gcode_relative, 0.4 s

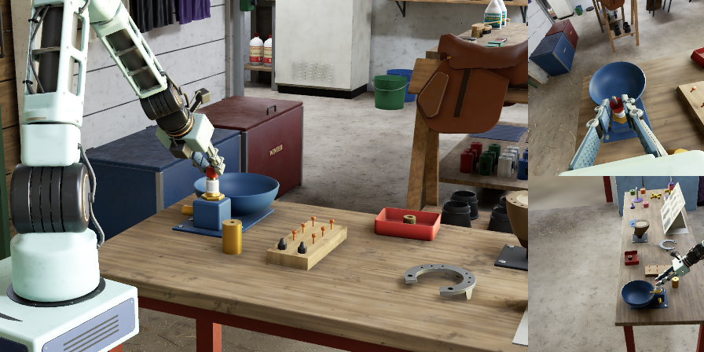R 629 128 968, 75 12 -65, 16 -99 0, 26. Base. Camera -882 -935 1470, 82 50 -27, 52 -85 1

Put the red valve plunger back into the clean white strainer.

G91 G1 X-0.2 Y-0.5 Z-6.4 A0.0 B0.0 C0.0 S22.8
